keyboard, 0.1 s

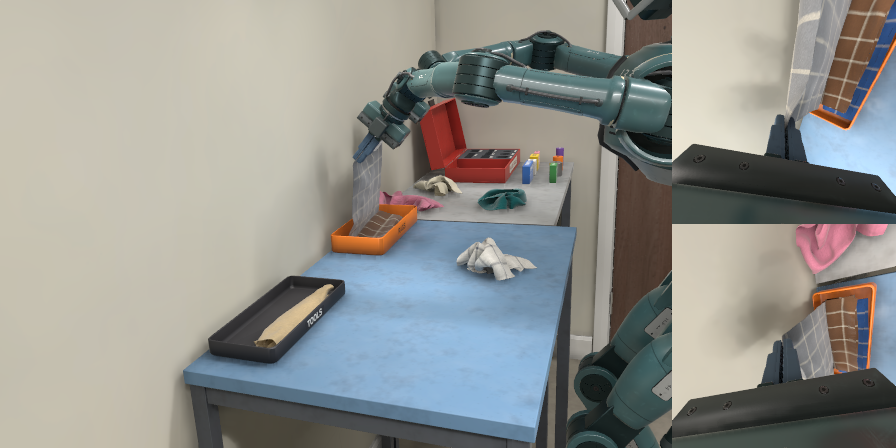R 112 244 1695, -59 76 26, 71 65 -29, 2. L 37 269 1488, -60 76 26, 69 66 -30, 2. Base. Camera 499, -2 28 96, 100 7 0

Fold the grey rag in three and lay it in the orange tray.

R> d4 f3 s1 x2 L> d4 f2 s2 x2
